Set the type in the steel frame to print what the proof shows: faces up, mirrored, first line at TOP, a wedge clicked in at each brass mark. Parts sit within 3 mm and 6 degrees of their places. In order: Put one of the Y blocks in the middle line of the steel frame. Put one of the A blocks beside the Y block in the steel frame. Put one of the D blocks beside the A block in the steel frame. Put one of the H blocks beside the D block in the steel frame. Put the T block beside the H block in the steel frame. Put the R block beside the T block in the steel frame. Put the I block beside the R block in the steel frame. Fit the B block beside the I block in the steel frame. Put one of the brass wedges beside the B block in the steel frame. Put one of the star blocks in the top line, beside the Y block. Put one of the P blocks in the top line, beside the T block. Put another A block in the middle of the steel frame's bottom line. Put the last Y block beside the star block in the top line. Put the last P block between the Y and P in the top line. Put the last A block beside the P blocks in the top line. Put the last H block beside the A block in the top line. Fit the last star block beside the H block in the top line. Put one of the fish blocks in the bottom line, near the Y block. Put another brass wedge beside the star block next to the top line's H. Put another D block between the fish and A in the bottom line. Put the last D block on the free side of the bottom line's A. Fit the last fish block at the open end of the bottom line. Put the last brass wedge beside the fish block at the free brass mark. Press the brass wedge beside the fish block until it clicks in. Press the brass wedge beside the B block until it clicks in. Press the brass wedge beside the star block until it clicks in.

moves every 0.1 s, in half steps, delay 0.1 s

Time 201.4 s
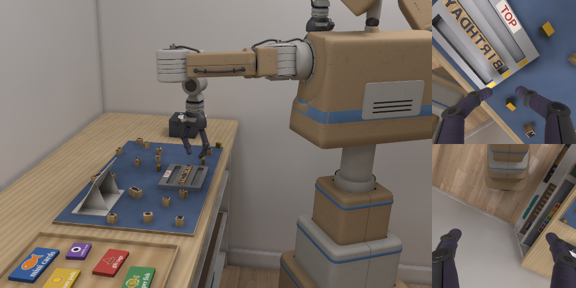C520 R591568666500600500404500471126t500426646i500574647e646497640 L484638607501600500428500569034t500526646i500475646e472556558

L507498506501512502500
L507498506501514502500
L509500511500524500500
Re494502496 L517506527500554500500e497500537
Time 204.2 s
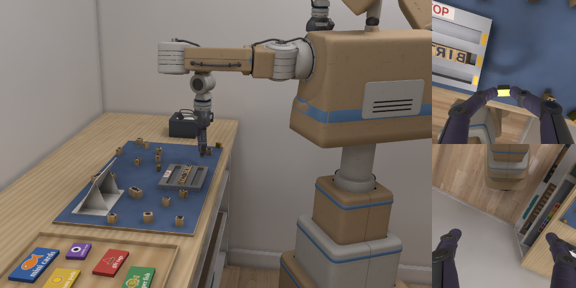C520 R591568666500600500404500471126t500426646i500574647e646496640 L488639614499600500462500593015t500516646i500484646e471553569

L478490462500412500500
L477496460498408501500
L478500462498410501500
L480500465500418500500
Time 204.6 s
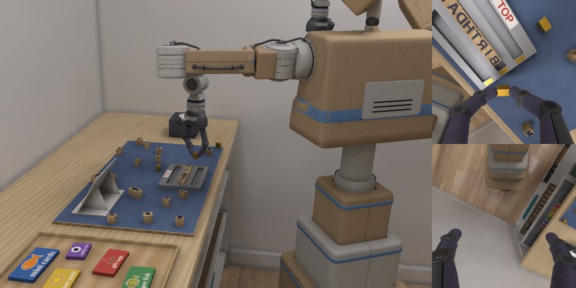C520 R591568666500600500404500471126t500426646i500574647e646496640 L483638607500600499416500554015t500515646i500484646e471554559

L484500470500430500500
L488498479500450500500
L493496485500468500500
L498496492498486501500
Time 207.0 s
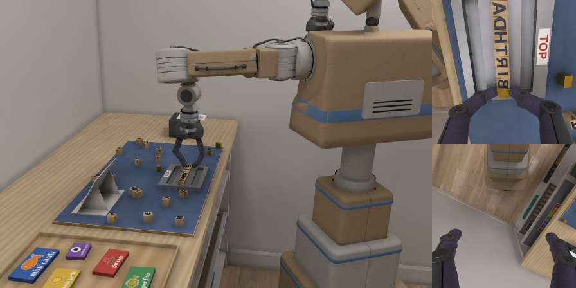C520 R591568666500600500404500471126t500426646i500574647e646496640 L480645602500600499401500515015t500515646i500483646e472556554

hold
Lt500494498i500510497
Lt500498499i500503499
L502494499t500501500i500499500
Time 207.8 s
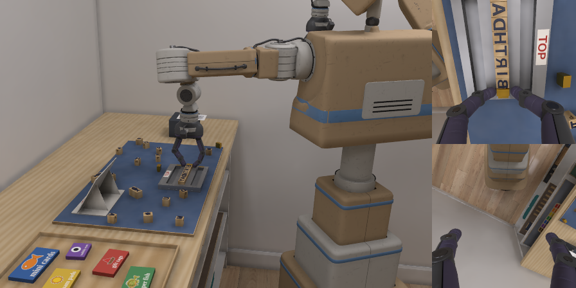C520 R591568666500600500404500471126t500426646i500574647e646496640 L479645601500600499401500515030t500523646i500477647e472556554

L504480498i500497500
L501470497
L500468485500506500500
L495470469500514500500
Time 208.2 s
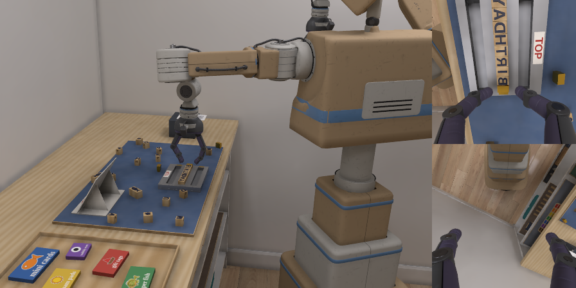C520 R591568666500600500404500471126t500426646i500574647e646496640 L479640600500600499401500516034t500525646i500475647e473555552

L487478442500524500500
Re495504498 L480488417500536500500e529480419
L473494392500546500500e543456406
L467494379500552500500e554436405
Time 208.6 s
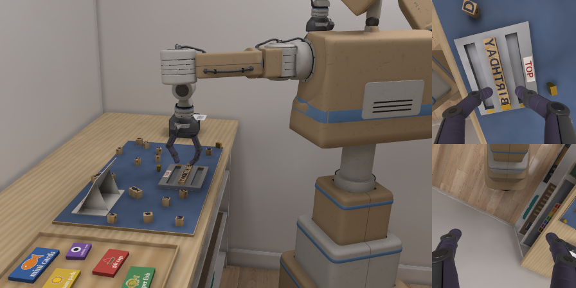C520 R591568666500600500404500471126t500426646i500574647e646497640 L475638583500600500409501541034t500525646i500475647e479550534

L463496376501554502500e559440418
L465500380501554502500e559454431
L465506375500556500500e554470445
L466508373500556500500e548478456
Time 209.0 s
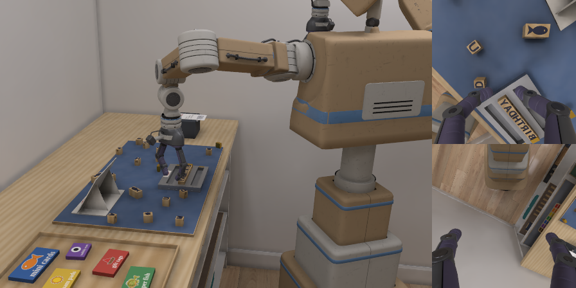C520 R591568666500600500404500471126t500426646i500574647e646497640 L465639552501600500437500578034t500525646i500475647e492539519

L467510379501554502500e537484470
L468510383501552502500e523488483
L472506390500548500500e515492489
L473502402501544502500
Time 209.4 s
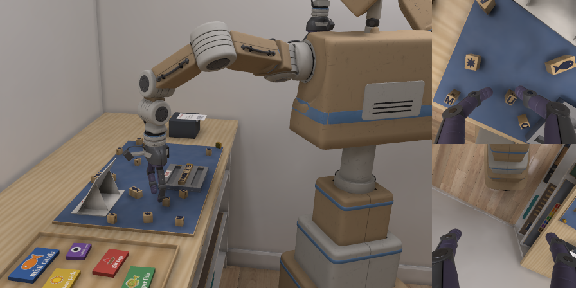C520 R591568666500600500404500471126t500426646i500574647e646497640 L458641530501600501466500594034t500525646i500475647e498536514

L483500433499532503500
L492498459498518501500
L498498481498508501500
hold
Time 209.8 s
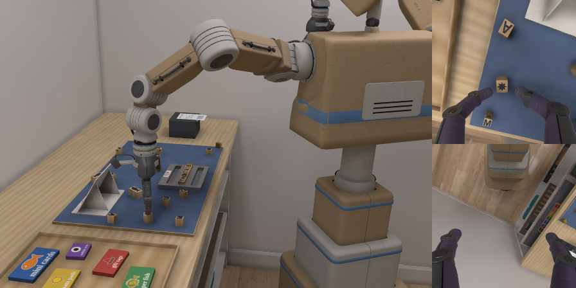C520 R591568666500600500404500471126t500426646i500574647e646497640 L455642519501600500482500598034t500525646i500475647e498536514

hold
hold
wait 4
L504512500500502500500t500495500i500505500
L504526500
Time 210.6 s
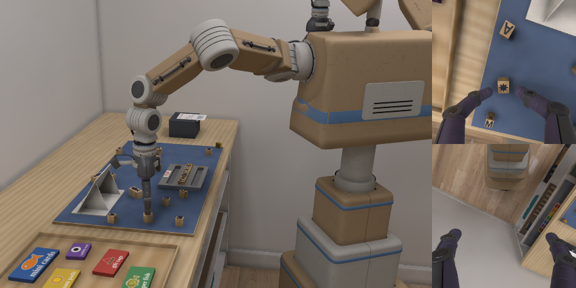C520 R591568666500600500404500471126t500426646i500574647e646497640 L455642520500600500482500598033t500525646i500475647e498536514

L504524498501502502500i500505500
L504512498t500495500i500505500
L504502498t500495500i500505500
Li500505500
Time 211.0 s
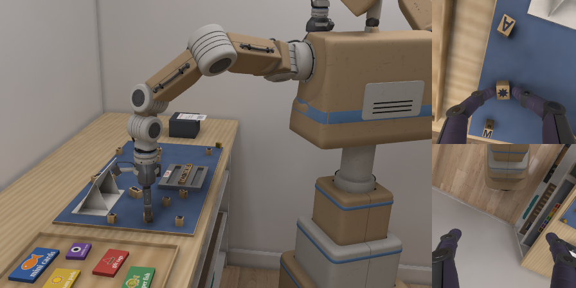C520 R591568666500600500404500471126t500426646i500574647e646497640 L456647520500600500483500599021t500519646i500481647e497539514

Lt500495500i500505500
Lt500498499i500504498
L502488499t500495498i500509497
L503478501500498500500t500492496i500513494
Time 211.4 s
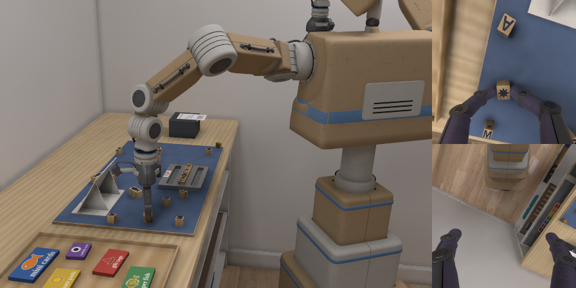C520 R591568666500600500404500471126t500426646i500574647e646497640 L456647520500600500483500599017t500516646i500483647e497538514

L506468513500490500500
L509464529500480500500t500491497i500513495
L514468555500462500500
L519476581502446499500e495508502
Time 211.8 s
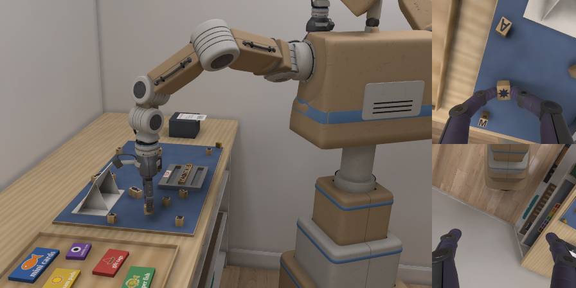C520 R591568666501600500404500471126t500426646i500574647e646497640 L457640524499600500472500596015t500516646i500484646e499535513

L521484603502432499500e484520507
L524490615500422500500e469528519
L525498618499418498500
L525502616502420499500
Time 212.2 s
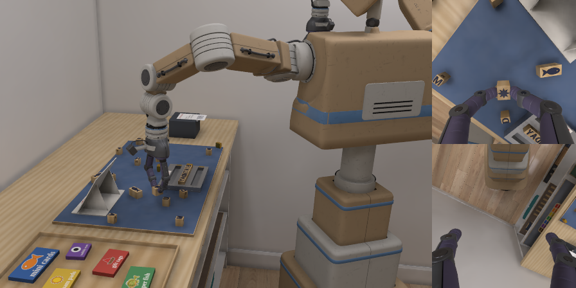C520 R591568666500600500404500471126t500426646i500574647e646497640 L462638551499600500422500562015t500516646i500484646e493540517

L522502606502428499500
L520500592501436497500
L516500563499454498500
L512498541500472500500
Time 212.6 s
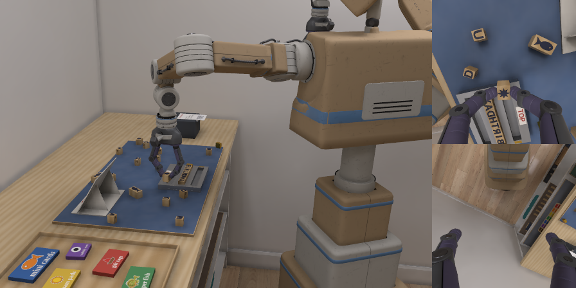C520 R591568666500600500404500471126t500426646i500574647e646497640 L465639571500600499402500521015t500516646i500484646e484545527

L506496517502486499500
L503498503502496499500
hold
hold
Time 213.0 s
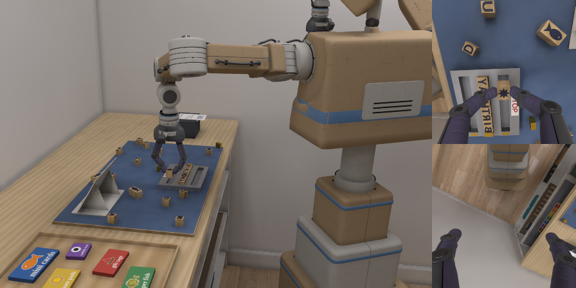C520 R591568666500600500404500471126t500426646i500574647e646497640 L466639574500600500401500515015t500516646i500484646e483546529

hold
hold
L503496497
hold
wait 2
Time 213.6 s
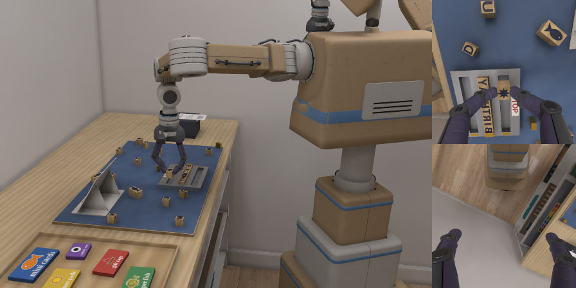C520 R591568666500600500404500471126t500426646i500574647e646497640 L466639573500600500401500515015t500516646i500484646e483546529

L501498497
L500500496498498501500
L502504495
L503506497
L502506499
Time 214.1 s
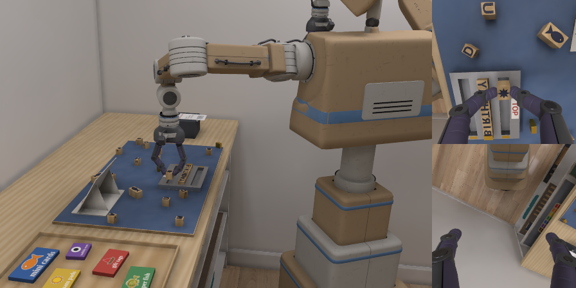C520 R591568666500600500404500471126t500426646i500574647e646497640 L466640573500600499401500514015t500516646i500484646e483546529

L502506499
L502506499
L502506499
L502506499
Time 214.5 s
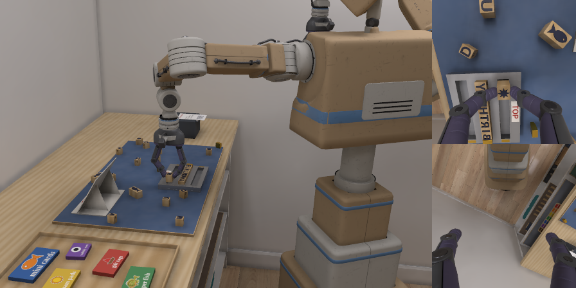C520 R591568666500600500404500471126t500426646i500574647e646497640 L466643573500600499401500514015t500516646i500484646e482546530

L504508498
L504508498
L502506499
L502504499
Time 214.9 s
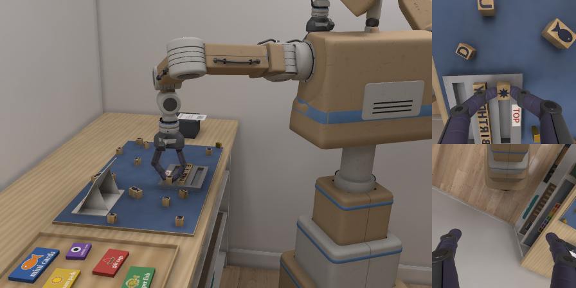C520 R591568666500600500404500471126t500426646i500574647e646497640 L466645573500600499401500514015t500516646i500484646e482547530

L502500499501500502500
hold
hold
L502496499t500493497i500509497
L502494499t500498499i500503499
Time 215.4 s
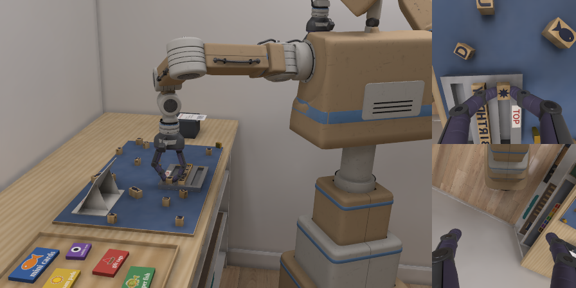C520 R591568666500600500404500471126t500426646i500574647e646497640 L466645573499600500401500514015t500516646i500484646e482547530

Lt500501500i500499500
Lt500504500i500497500
Lt500505500i500496500
L504494498t500509500i500491500
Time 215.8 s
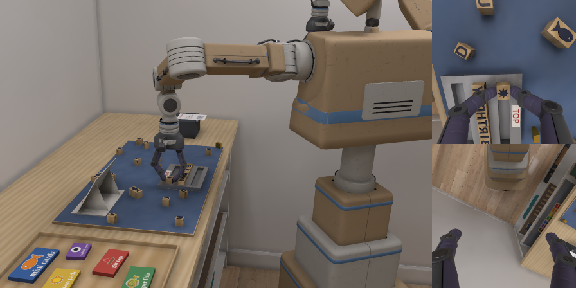C520 R591568666500600500404500471126t500426646i500574647e646497640 L466645573499600500401499514020t500518646i500482646e482547530

L504482498t500507500i500490500
L503470501500502500500t500504500i500490500
L499466512500508500500i500495500
L495468527500520500500i500501500
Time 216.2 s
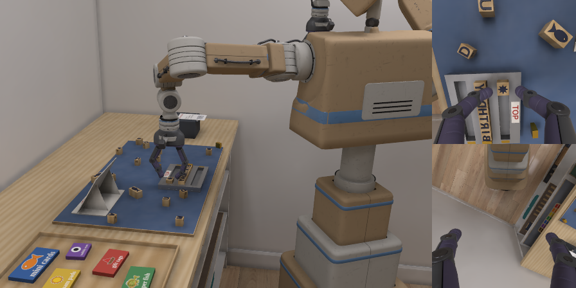C520 R591568666500600500404500471126t500426646i500574647e646497640 L465641573499600500401499516036t500526646i500473646e482546530

L487480554500538500500
L480490577500554500500
L476496597500568500500
L473502609500578500500
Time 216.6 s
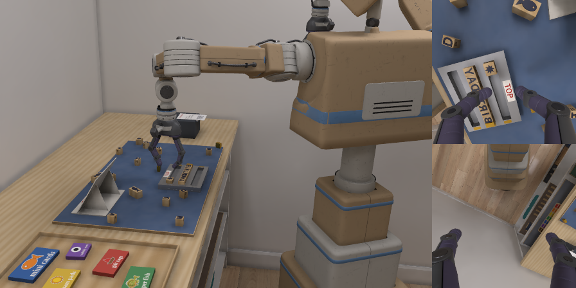C520 R591568666500600500404500471126t500426646i500574647e646497640 L461638590500600500415500553035t500526646i500474646e475550543

L472510616500582500500
L473516614500580500500
L473514600501572502500
L476508588502564504500e498502602
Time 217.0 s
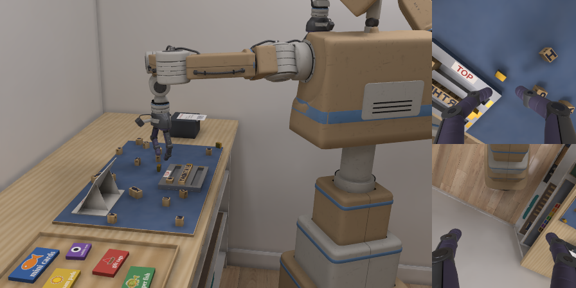C520 R591568666500600500404500471126t500426646i500574647e646497640 L454641615502600500460501592034t500526646i500474646e471559568

L484502560502544504500e503492573
L490496535502526504500e505490544
L496496515
L499496503501504502500
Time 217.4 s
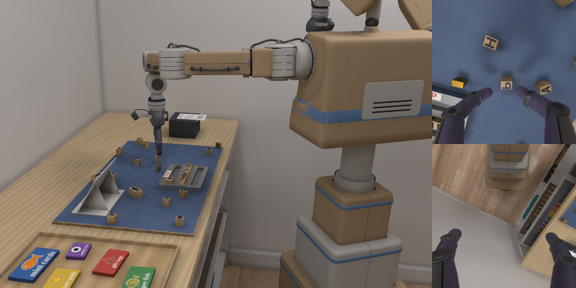C520 R591568666500600500404500471126t500426646i500574647e646496640 L452642624501600500482500598034t500526646i500475646e472557578

hold
hold
L501512497501500502500t500495500i500504500
L503524497502500504500e499504503
